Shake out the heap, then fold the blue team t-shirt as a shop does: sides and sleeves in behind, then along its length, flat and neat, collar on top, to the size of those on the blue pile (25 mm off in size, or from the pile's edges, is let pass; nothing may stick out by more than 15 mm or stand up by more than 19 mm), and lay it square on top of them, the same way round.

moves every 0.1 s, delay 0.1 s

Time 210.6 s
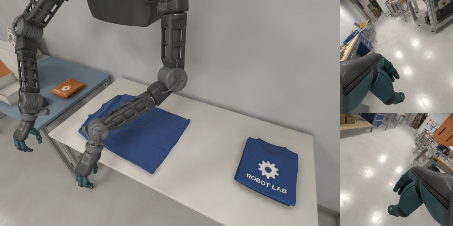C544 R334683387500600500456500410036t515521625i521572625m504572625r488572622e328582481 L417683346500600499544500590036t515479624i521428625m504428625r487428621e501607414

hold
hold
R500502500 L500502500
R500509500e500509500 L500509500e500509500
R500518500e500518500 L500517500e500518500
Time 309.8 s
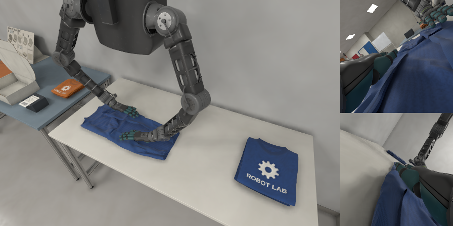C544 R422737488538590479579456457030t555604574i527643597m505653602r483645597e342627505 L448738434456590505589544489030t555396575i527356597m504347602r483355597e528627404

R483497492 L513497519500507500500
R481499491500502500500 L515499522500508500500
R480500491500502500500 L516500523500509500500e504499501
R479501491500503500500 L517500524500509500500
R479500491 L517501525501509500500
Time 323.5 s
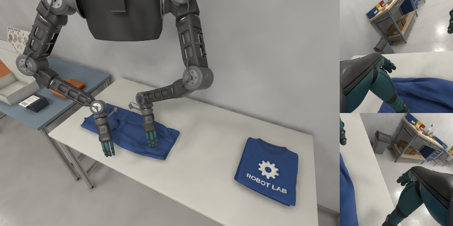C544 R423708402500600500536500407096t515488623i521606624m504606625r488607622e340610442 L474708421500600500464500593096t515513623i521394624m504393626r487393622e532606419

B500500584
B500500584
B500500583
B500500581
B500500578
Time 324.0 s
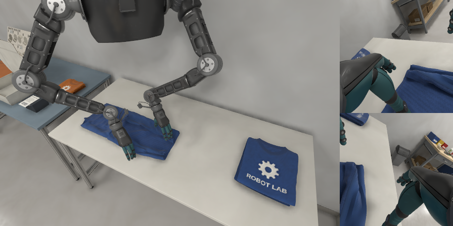C544 R448708398500600500563500422096t515488623i521606624m504606625r488607622e356610410 L490708432500600500437500578096t515513623i521394624m504393626r487393622e547606447

B500500574
B500500570
B500500565
B500500559
B500500551
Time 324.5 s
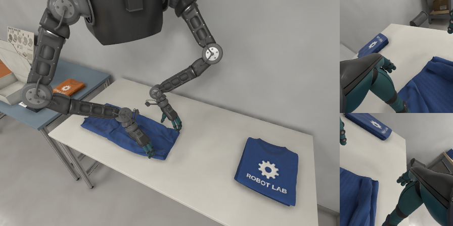C544 R468708400500600500580500440096t515488623i521606624m504606625r488607622e376610389 L501708443500600500420500559096t515513623i521394624m504393626r487393622e551606473

B500500544
B500500537
B500500529
B500500521
B500500512
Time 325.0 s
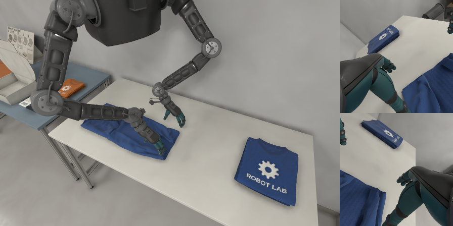C544 R478708403500600500587500450096t515488623i521606624m504606625r488607622e387610381 L505708450500600500413500549096t515513623i521394624m504393626r487393622e552606484

B499500505
B495499500
B489496499
B482493500
B474490500
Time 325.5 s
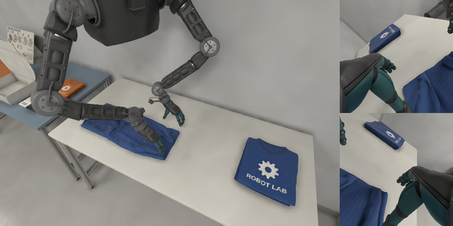C544 R475708405500600500588500452096t515488623i521606624m504606625r488607622e385610382 L501708452500600500412500548096t515513623i521394624m504393626r487393622e547606489

B467488500
B460486500
B455484500
B450482500
B445480500
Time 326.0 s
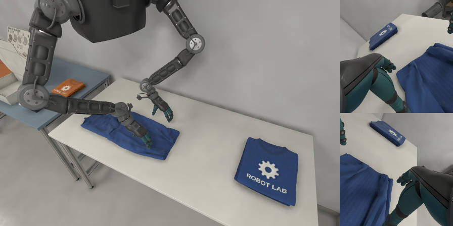C544 R457708414500600500587500452096t515488623i521606624m504606625r488607622e370610389 L483708461500600500412500548096t515513623i521394624m504393626r487393622e532606496

B441478500
B438477499
B435476499
B433476500
B431475500
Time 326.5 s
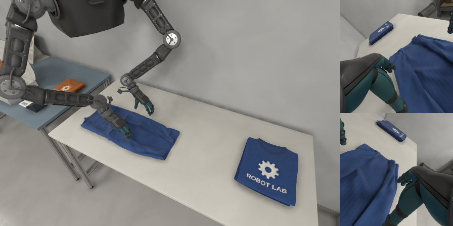C544 R422708431500600500587500451096t515488623i521606624m504606625r488607622e332610408 L448708478500600500412500548096t515513623i521394624m504393626r487393622e495606514

B431475500
B432475499
B433475499
B435476500
B437477500
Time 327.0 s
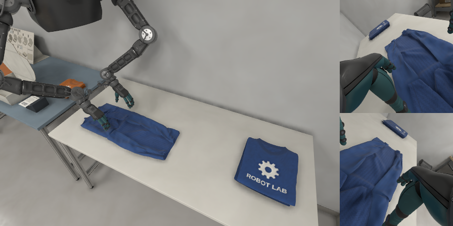C544 R387708447500600500587500451096t515488623i521606624m504606625r488607622e298610425 L413708495500600500412500548096t515513623i521394624m504393626r487393622e460606531

B441478500
B445480499
B449482500
B454483500
B460485500
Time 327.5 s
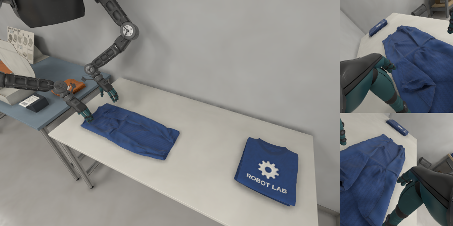C544 R359708461500600500587500451096t515488623i521606624m504606625r488607622e270610438 L386708509500600500412500548096t515513623i521394624m504393626r487393622e433606544

B467488499
B474490500
B481492500
B487495500
hold
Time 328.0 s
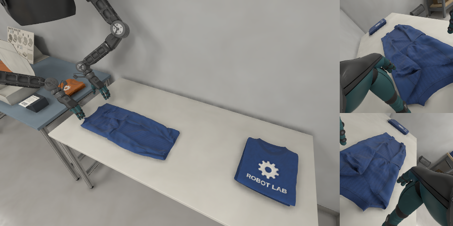C544 R346708467500600500587500451096t515488623i521606624m504606625r488607622e257610444 L373708514500600500412500548096t515513623i521394624m504393626r487393622e420606550

hold
hold
hold
hold
hold
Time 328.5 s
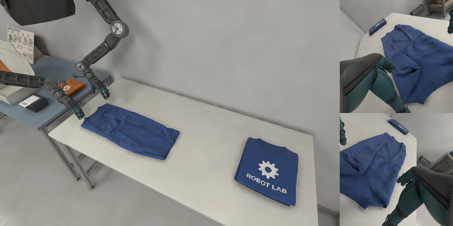C544 R347708467500600500587500451096t515488623i521606624m504606625r488607622e257610444 L373708514500600500412500548096t515513623i521394624m504393626r487393622e420606550

hold
R501502500t500510501i500490501m500489500r500489500 L500502501t500487502i500515502m500511500r500511500
R502505499500499500500t500511501i500488501m500488500r500488500 L501505502500499500500t500486502i500516502m500512500r500512500e499505508
R502506499t500513500i500487500m500488500r500489500 L501506502t500487501i500513500m500511500r500511500e498507512
R502507499500499500500t500512500i500488500m500488500r500489500 L501507503500499500500i500509500m500511500r500511500e498507512
R502507499500499500500t500513500i500488500m500488500r500489500 L501507502i500510500m500512500r500511500e497507510
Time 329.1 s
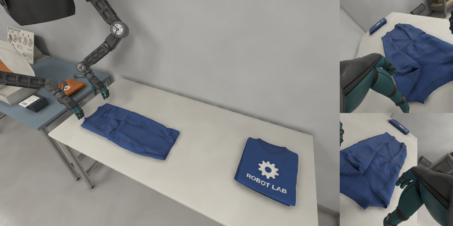C544 R347710467500600500588500452075t515502624i521591625m504593625r488594622e258611445 L373710515500600500412500547075t515499625i521411626m504406626r488406622e419608554

R502508498500499500500t500514500i500488500m500488500r500489500 L501508503500499500500i500511500m500512500r500511500e497507510
R503508499500499500500t500512500i500488500m500488500r500488500 L502508502t499498498i500511500m500512500r500512500e496506510
R503509499500499500500t500499500i500499500m500499500r500492500 L501509502500499500500t499492500i500505500m500511500r500511500e496507510
R503509499500498500500t500508499i500495499m500498499r500493500 L502509503500498500500t500489500i500505500m500506500r500505500e496507509
R502509499t500502500i500496500m500495500r500496500 L501509503t500489500m500503500r500504500e495507509
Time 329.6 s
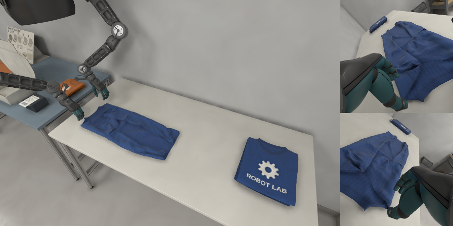C544 R349715466500600500589500454048t515515624i521577625m504579625r488577622e261613446 L374715516500600500411500546051t515491625i521425626m504426626r488425622e417612559

R502509499500499500500t500504500m500495500 L501509502500499500500t500490500e495506509
R502510499500499500500t500502500m500496500 L502510503500499500500t500497499i500503499m500503499e494506509
R502509499t501512498i500494499 L501509502500499500500t501487497i499509498m500505498e494506509
R502509499500499500500t500501500i501500500m500499500 L501509501500499500500t500498500i500499500m499500500e494506508
R502509500t500507499i500496499m500497500 L500509502e494506508
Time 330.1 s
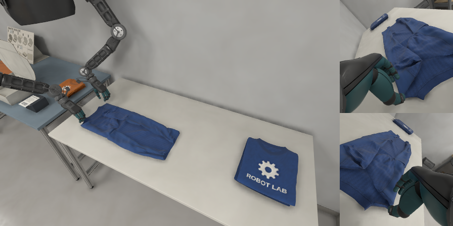C544 R350719465500600500590500456030t516526623i521569625m504573625r488573622e263615448 L375719518500600500410500544029t516476623i521433624m504430624r488427622e414615564

R501509500t499495501i500503500m500499500 L501509501e495505507
R500509500 L500508501t500501500m500499500
R500508499i500503501 L500508500
R501507499m500501500 L500508500
R501507500 L500508500
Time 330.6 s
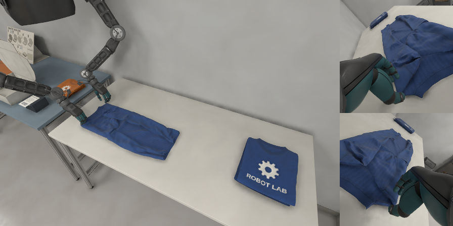C544 R350724465500600500590500456035t515522624i521572625m504572625r488573622e265616450 L375724518500600500410500544036t515479624i521428625m504428625r488427622e411618565

R500507500 L500507500
R500507500 L500506500
R500506500 L500506500
R500505501 L500506500
R500505500 L500505500
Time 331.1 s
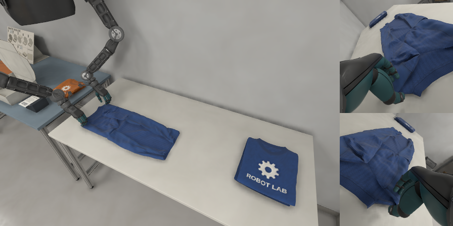C544 R350727465500600500590500456036t515521624i521572626m504572625r488573622e266618451 L375727518500600500410500544036t515479624i521428625m504428625r488427622e409619565

R500505500 L500504500
L500503500
hold
hold
hold
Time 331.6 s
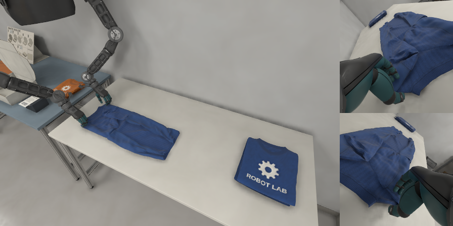C544 R350729465500600500590500456036t515521624i521572626m504572625r488573622e267618452 L375729518500600500410500544036t515479624i521428625m504428625r488427622e408619565

hold
hold
hold
R501500499
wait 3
R500502500 L500501500
R500503500 L500503500
R501505500 L500505500
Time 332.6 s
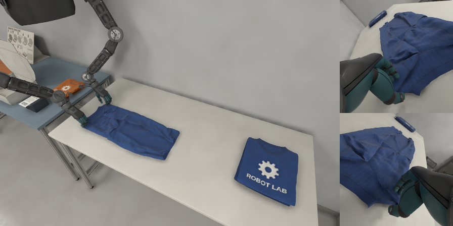C544 R351729465500600500590500456036t515521624i521572626m504572625r488573622e267619452 L375729518500600500410500544036t515479624i521428625m504428625r488427622e408619565

R501505500 L500505500
R501505500 L501505500
R500505500 L500506500
R501505500 L500505500
R501505500 L500504500
